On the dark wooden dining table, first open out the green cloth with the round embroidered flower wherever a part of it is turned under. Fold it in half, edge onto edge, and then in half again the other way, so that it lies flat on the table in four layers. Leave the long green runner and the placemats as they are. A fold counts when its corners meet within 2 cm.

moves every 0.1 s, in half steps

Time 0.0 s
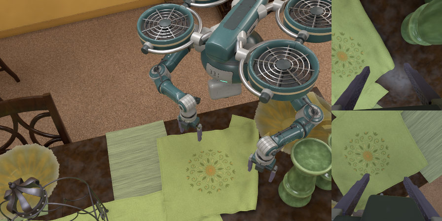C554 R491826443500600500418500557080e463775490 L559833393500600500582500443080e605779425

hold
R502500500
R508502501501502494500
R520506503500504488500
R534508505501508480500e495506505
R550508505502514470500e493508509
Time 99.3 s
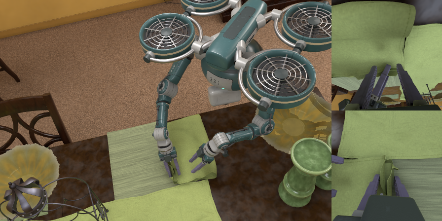C554 R467878420517588455402512487033e467810500 L488867424442581492513500401045e572829452

R508500501
R510500501500500500490
R510500501500500500492
R510500501500500500493
R510500501
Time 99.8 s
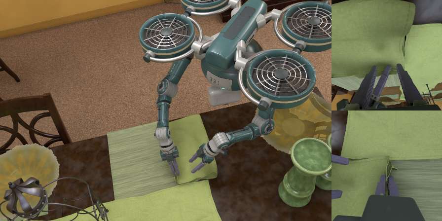C554 R470878420517587454402512487005e467811501 L488867424442581492513500401045e572829452

R508502501500500500495
R506502501
hold
hold
hold
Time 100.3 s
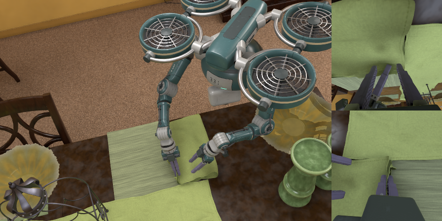C554 R471878420517587454402512487003e467812501 L488867424442581492513500401045e572829452

hold
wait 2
R498504502 L484512500
R498506502 L470526498
R498508502 L466536497
L476542498
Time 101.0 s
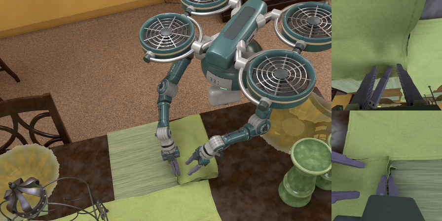C554 R471878420517587454402512486003e467812501 L483871424442581493513500401045e568828453

L490540499
L504534501
R500508502 L522522503500500498500
L538512506501500494500
L545504507501500494500
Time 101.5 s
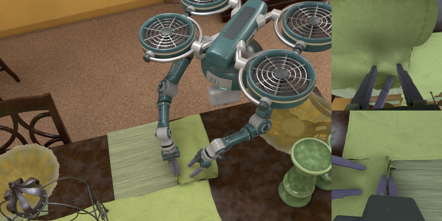C554 R471878420517587454402512486003e467812501 L487878424444582493513500401045e569829454

L547502507501500494500
L547502507501500494500
L546502505501500494500
L546502505501500494500
L545500507501500492500
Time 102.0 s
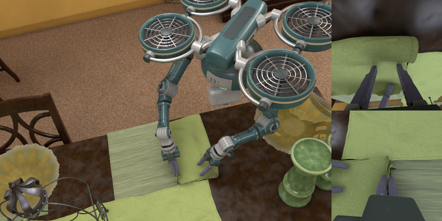C554 R471878420517587454402512486003e467812501 L497879426447585493513500401045e579831455

L544500507501500492500
L542502506501500492500
L540502506501500492500
L538500506501500494500
L536502505501500494500
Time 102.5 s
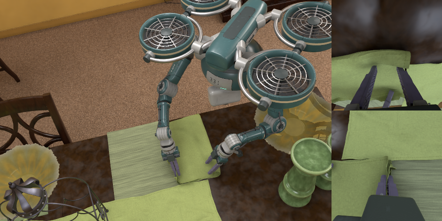C554 R471878420517587454402512486003e467812501 L507879427453588493513500401045e586831455

L536502505501500494500
L534500505501500494500
L532500505501500494500
L520502503
hold
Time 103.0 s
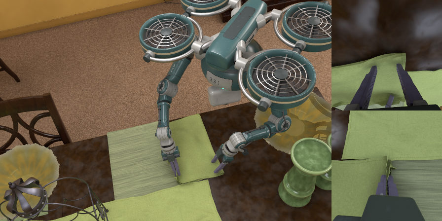C554 R471878420517587454402512486003e467812501 L515879428456590494513500401045e591831455

hold
hold
R503494505502502500500
R509480505504502501500
R518472505506500499500
R525472506510500498500
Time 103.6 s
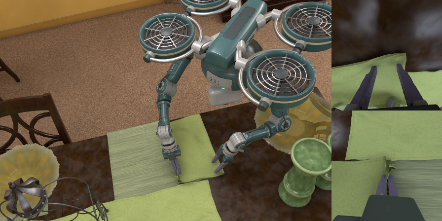C554 R473875421517588456402512487003e466811502 L515879428456590494513500401045e591831456

R531478507511500496500
R531486507509498495500
R519494505507498497500
R508498503 L500500500
hold
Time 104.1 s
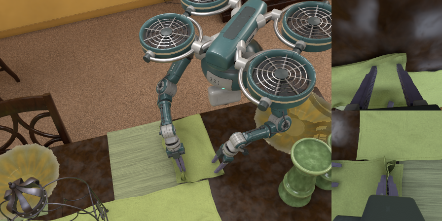C554 R478872422519591462402515487003e466810500 L515879428456590494513500401045e591831455

hold
hold
R516490500501492492500
R530482502502484484500
R538476504503478478500
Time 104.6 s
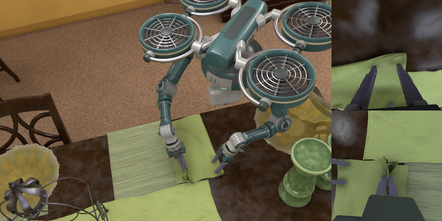C554 R481870423525590464404520483003e466809499 L515879428456590494513500401045e591831455

R540476506504478476500
R540474506502478476500
R534478505501480480500
R520486503502488488500
R508494501
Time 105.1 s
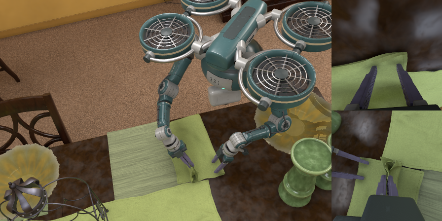C554 R489864424546584472413537468003e468806496 L515879428456590494513500401045e591831455

hold
hold
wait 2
L501478496498506502500
L498458488492514501494e498494486
L493442469480526499500
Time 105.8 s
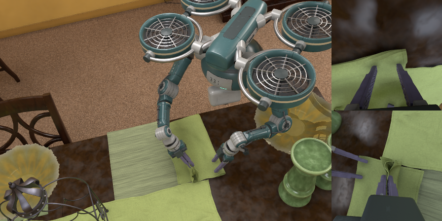C554 R489864424546584472413537468003e468806496 L515876428456589494511498401045e592830454

L485440451472538498490
L476446430466546497491
L466458414464548497486
L459468409462550498500
L452476412460550498500
